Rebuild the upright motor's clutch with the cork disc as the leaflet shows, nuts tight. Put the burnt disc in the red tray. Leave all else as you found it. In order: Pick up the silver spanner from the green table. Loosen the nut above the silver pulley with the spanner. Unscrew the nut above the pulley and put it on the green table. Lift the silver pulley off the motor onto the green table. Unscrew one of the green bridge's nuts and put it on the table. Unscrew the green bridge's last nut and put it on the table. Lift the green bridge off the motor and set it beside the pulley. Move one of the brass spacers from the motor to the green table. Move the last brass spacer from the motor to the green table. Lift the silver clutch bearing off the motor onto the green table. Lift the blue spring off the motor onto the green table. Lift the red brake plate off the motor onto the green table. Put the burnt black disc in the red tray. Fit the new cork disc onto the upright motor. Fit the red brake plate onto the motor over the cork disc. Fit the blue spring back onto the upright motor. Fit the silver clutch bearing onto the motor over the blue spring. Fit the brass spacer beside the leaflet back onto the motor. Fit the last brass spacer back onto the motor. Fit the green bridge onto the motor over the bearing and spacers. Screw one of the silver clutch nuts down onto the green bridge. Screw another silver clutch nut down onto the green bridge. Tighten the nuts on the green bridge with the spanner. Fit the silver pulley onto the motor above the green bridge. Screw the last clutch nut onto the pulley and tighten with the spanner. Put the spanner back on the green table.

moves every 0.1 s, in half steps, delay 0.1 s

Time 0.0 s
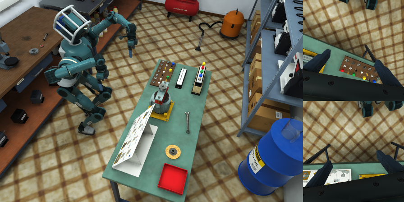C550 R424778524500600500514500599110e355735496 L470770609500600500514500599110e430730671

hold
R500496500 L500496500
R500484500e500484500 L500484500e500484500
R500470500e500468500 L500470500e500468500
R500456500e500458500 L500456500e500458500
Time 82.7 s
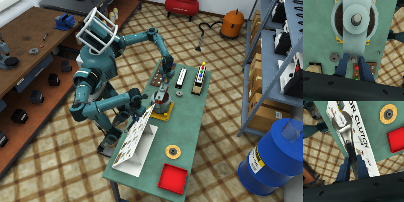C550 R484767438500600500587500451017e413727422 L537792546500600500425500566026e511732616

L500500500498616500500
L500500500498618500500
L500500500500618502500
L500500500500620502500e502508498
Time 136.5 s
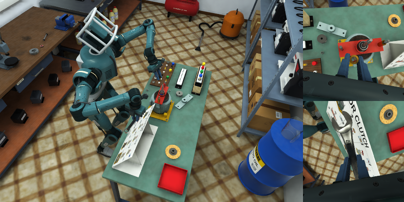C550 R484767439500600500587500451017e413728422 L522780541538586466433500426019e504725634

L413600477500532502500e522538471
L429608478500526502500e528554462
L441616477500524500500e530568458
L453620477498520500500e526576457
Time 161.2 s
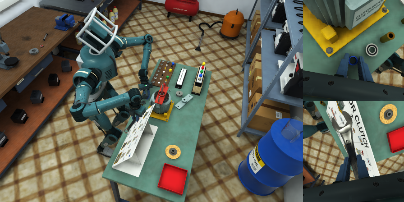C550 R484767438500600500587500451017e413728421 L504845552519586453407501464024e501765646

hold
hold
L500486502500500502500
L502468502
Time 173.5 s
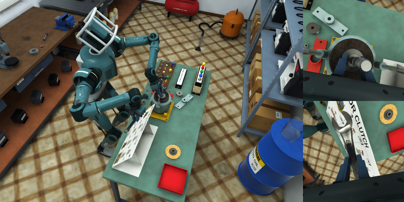C550 R484767438500600500587500451017e413728421 L532805526547587484468500405029e513737607

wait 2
L500474500
L500448500e494470504
L500422498e490456509
L500412498e488454509
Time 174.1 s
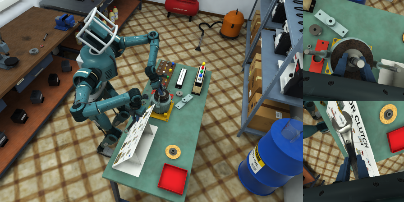C550 R484767438500600500587500451017e413728421 L532798526547587484468500405029e512734607

L500408500e487456511
L500410500e486458509
L500410500e486460507
L502412506498498500500e484462509
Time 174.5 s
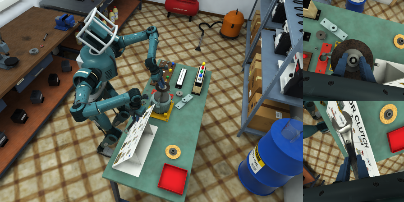C550 R484767438500600500587500451017e413728421 L532779526547587484468500405029e510725609

L510426537498490500500
L520442575500480498500
L528462603500480498500
L530480612500486500500
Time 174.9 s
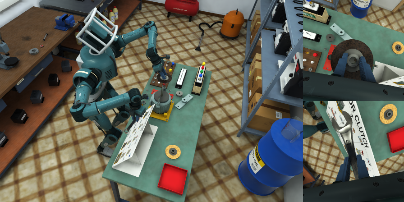C550 R484767438500600500587500451017e413728422 L535763540549586489478500402029e505718621

L534492614500488502500
L534498612502488500500e471518590
L534502614502488500500e465518588
L532506612500488500500
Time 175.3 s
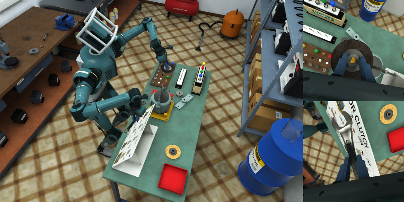C550 R484767438500600500587500451017e413728422 L542763561550586493486500401029e501722636

L530510604500488500500
L527514593500488500500
L520512567500492500500
L513508545500494500500
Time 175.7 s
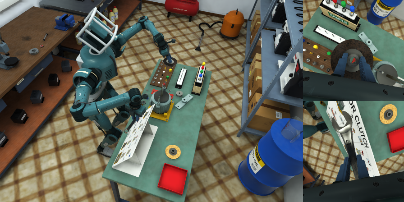C550 R484767438500600500587500451017e413728421 L548765583550587497494499400029e494728652

L505502522
hold
L500498500
hold
B500500499
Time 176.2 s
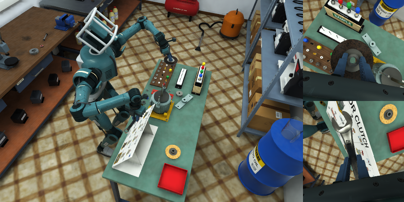C550 R484767438500600500587500451017e413728421 L549766587550587498496500400029e491730656

L498498500 B501498492
B502495480
B503492465
B504489452
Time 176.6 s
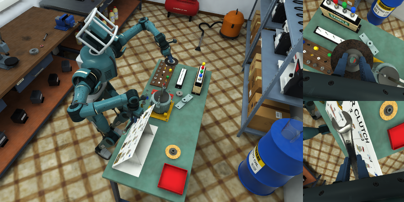C550 R480767434500600499585500447017e410728420 L551766580550587495492499400029e494730653

B504486441
B505484433
B505483427
B506483426
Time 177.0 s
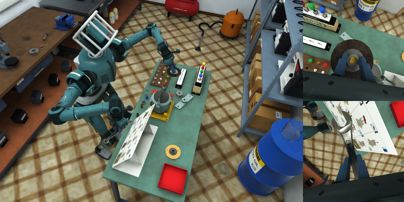C550 R457767416500600500574500433017e387728416 L553766547548587487474499403029e509730631

B506483428
B505485433
B504486440
B504489451
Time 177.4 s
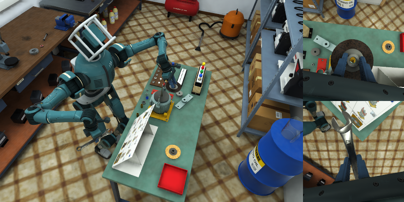C550 R427767401500600500558500419017e358728416 L548766509544587477454500411029e523730599

B503492464
B502495477
B501498490
B502498490
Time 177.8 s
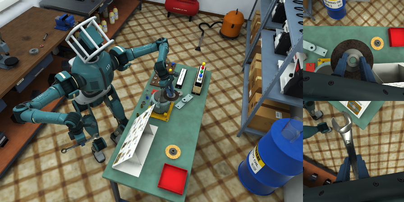C550 R412767397500600500550500413017e342728419 L543766492542587473446500416029e528730582

B504497479
B507494464
B509492450
B511490440
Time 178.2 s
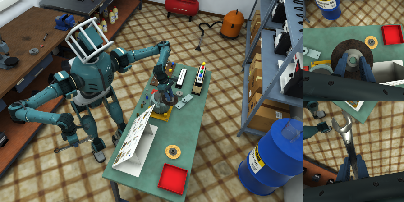C550 R402767394500600499543500410017e335728421 L540766479539587469439499420029e531730572

B513489432
B514488427
B513488425
B513488427
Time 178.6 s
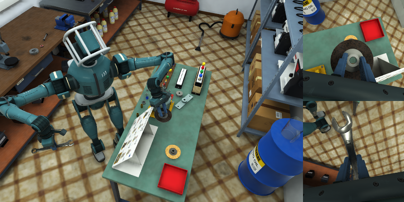C550 R372767390500600500524500403017e314728429 L525766445532587462424500434029e535730539

B512489433
B511490440
B509493451
B507495464
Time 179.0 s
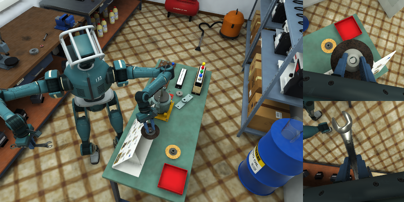C550 R345767392500600500505500400017e294728443 L505766417525587457413500450029e533730506

B504497479
B501498493
hold
hold
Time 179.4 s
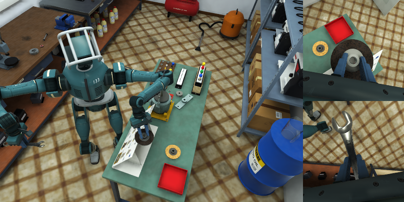C550 R337767394500600500499500400017e288728448 L499766410522587455411500455029e530730494

hold
hold
hold
L515514487
L533534474
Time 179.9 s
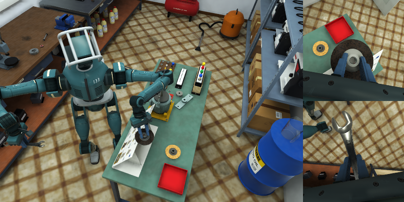C550 R337767394500600500499500400017e288728448 L499766410522587455411499455029e531730494

L552556461
L563572453
L569584454
L570588456
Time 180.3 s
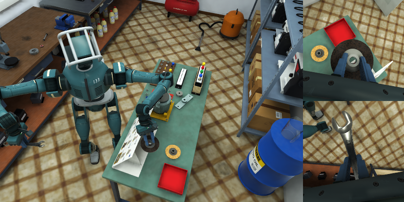C550 R337767394500600500499500400017e288728448 L509777402522587456411499455029e531735493

L568590460e499528484
L568592462499502497500e496526480
L568592462e493528474
L567590459e489534468
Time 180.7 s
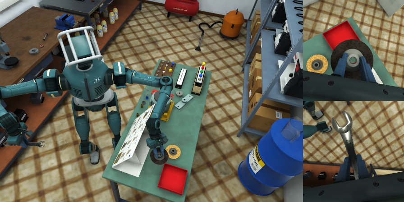C550 R337767394500600500499500400017e288728448 L523797393522587456411500455029e531741489

L566590456e484536461
L560588458e479538452
L555586460
L544578464498502499500
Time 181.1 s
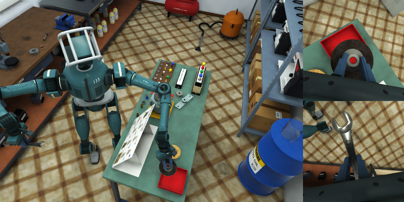C550 R337767394500600500499500400017e288728448 L537817384522587456410500455029e527749481

L530562475
L517540484
L506518492
L502504496
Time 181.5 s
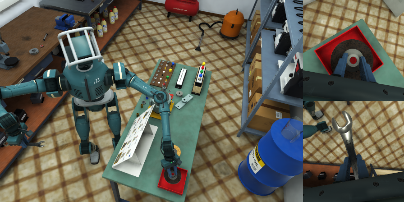C550 R337767394500600500499500400017e288728448 L545831378522587455410500456029e522758473

hold
hold
L503518499
L505538498
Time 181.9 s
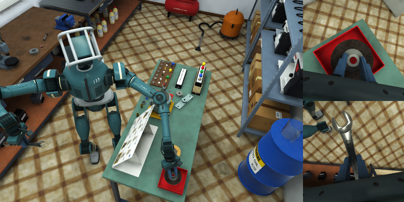C550 R337767394500600500499500400017e288728448 L545831378522587455410500456029e522758472

L505548498
L503544499
L500536500
L500524500
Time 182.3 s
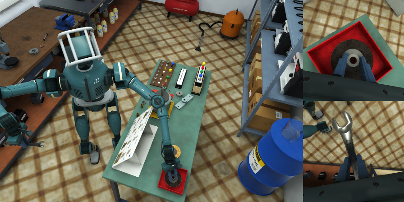C550 R337767394500600500499500400017e288728448 L546841377522587455410500456029e519764470

hold
L499500502
hold
hold
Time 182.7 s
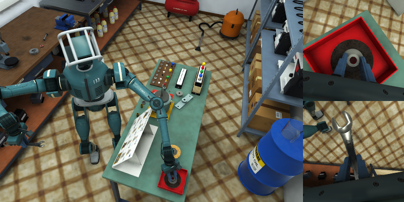C550 R337767394500600500499500400017e288728448 L546844377522587455410500456029e517766469

L502500501
L502502501500500500511
hold
hold
hold
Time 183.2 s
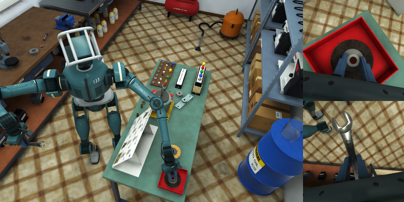C550 R337767394500600500499500400017e288728448 L546844377522587455410500456029e517766469

hold
hold
L500502500
hold
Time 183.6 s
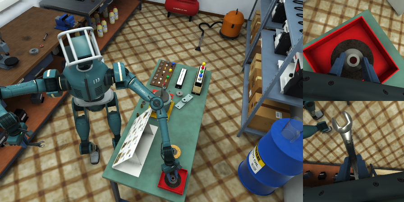C550 R337767394500600500499500400017e288728448 L546844377522587455410500456040e517766469

L500496500
L500480500
L502462505500504500507
L504452529500532500500
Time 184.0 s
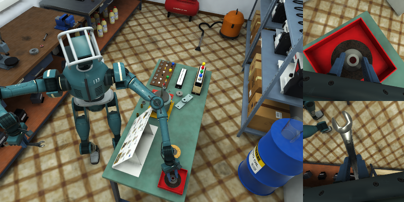C550 R337767394500600500499500400017e288728448 L546842377522587455410500457041e518766469

L506448556500564500500
L511452579499578502500
L512464590501580503500
L514474598501582503500
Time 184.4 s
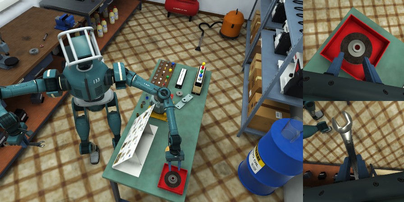C550 R337767394500600500499500400017e288728448 L548831390501587450400500499047e529761484

L517480611499590502500e521514570
L522484620499592502500e512514557
L525490623499592502500
L522498615501590503500
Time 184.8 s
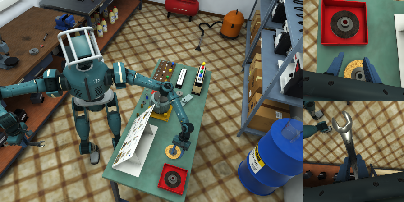C550 R337767394500600500499500400017e288728448 L552827414471587460420501560047e534762500

L516512586501570503500
L509522554499548502500
L504518529500526500500
hold
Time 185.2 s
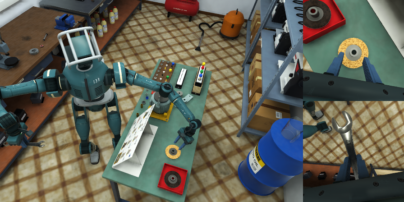C550 R337767394500600500499500400017e288728448 L555830430455586476454501589047e533764499

hold
hold
L494520495
L485540490
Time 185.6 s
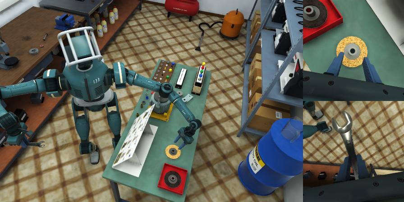C550 R337767394500600500499500400017e288728448 L555831431455587478456500590047e533764499

L478552487
L478554487
L480544490
L484532492
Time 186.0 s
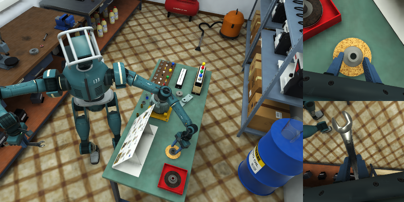C550 R337767394500600500499500400017e288728448 L551842428455587478456500590047e531769496

L491516496
hold
hold
L500500500500500500460
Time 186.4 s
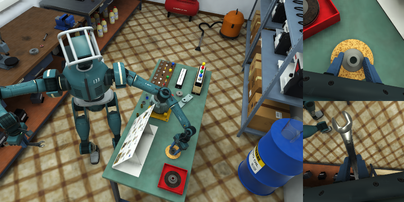C550 R337767394500600500499500400017e288728448 L549845427455587478456500590047e530771495

L500500500500502500460
L500500500500502500460
L500500500500500500467
hold
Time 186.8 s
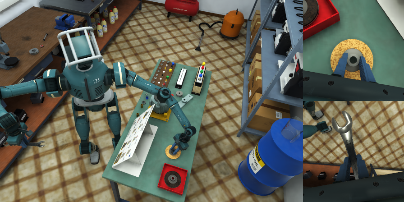C550 R337767394500600500499500400017e288728448 L549845427455587478456500590029e530771495

hold
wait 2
L500480500
L496456498500498500500
L483422489500492500500
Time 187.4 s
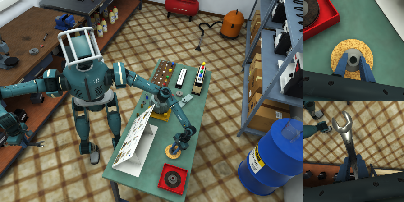C550 R337767394500600500499500400017e288728448 L549842427455587478456500590028e531770495

L464400482500488500500
L451386476499484502500
L447384476499484502500
L443384475499482502500
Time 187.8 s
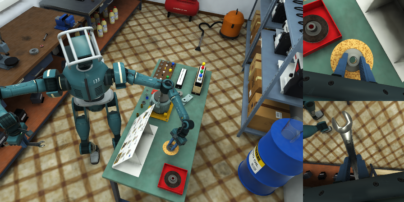C550 R337767394500600500499500400017e288728448 L540818423458587473446500584028e535759507

L441386476501480503500
L438388476502480501500
L434388477500478500500e504470506
L427396476499476502500
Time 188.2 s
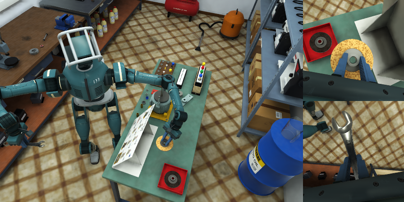C550 R337767394500600500499500400017e288728448 L528797418462587468436500577028e536755510

L422402478499474502500
L412414479500470500500
L401424480500466500500
L388444483500462500500
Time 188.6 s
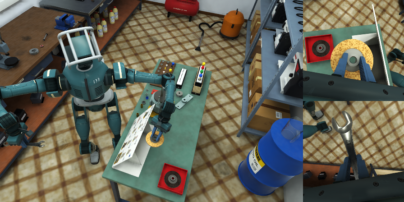C550 R337767394500600500499500400017e288728448 L510777414470587460421501561028e536750508

L383464490501460503500
L379476492501456503500
L379480492500454500500e479476425
L377486491500452500500e467468408
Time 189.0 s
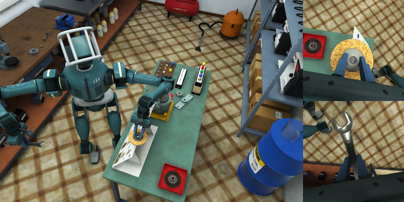C550 R337767394500600500499500400017e288728448 L485769411483587453406500535028e534747498

L377490491500450500500
L378494490499452502500
L379492488499456502500
L387492485500462500500
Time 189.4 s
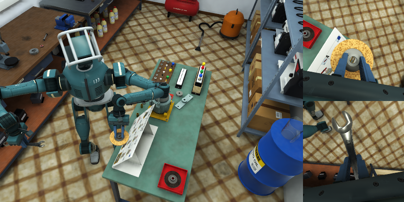C550 R337767394500600500499500400017e288728448 L459768409500586450400500500028e524740476

L397492483500470500500
L420492486499480502500
L447494490499488502500e448478466
L476496495e474486485
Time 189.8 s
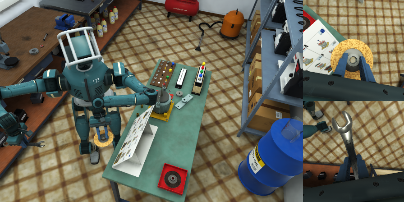C550 R337767394500600500499500400017e288728448 L439766406510587451402500481028e505734457

hold
L500500500
L500500500500500500500
B500500501
B498501508
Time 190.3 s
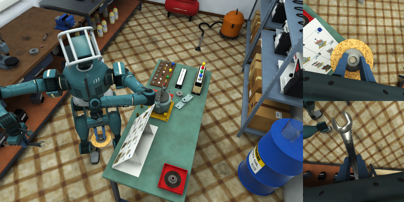C550 R337767394500600500499500400017e288728448 L437766405510587451402500480028e502733455

B495503521
B492506536
B489508549
B487509559
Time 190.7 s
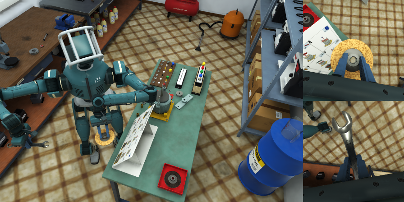C550 R348767392500600500507500400017e296728441 L446766411514587452404500472028e509733468

B485510567
B483510573
B483511574
B484510572
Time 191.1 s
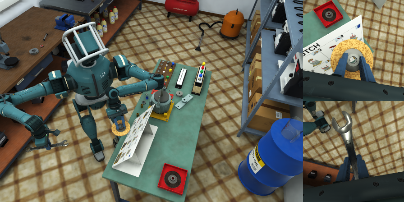C550 R373767391500600500524500403017e311728432 L467766427522587455410500456028e517733491

B485510566
B487508558
B489507547
B492505534
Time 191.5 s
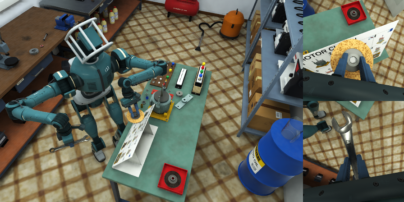C550 R401767396500600500543500410017e333728423 L486766450530587460421500439028e523733522

B496503519
B499501509
L499498498 B499503512
B497506525
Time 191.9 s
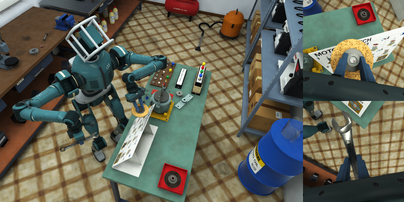C550 R411767399500600500549500413017e341728421 L491766458533587462425500433028e523733533

B495510541
B494513554
B492516564
B491517570
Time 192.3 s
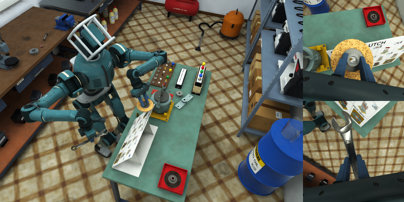C550 R427767404500600500559500419017e355728418 L501766472537587467433500426028e524733550

B491517573
B491517572
B491516569
B492515562
